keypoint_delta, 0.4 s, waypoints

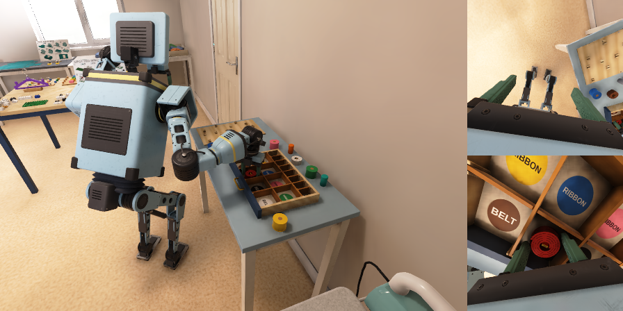R 66 697 912, -1 100 1, 89 1 -46, 63. L -432 417 1411, 0 100 0, 95 0 -30, 110. Base. Camera 720, -1 54 84, 100 2 0

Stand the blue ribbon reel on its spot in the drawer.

R499463501502500501500499499 L500500500 B500500500
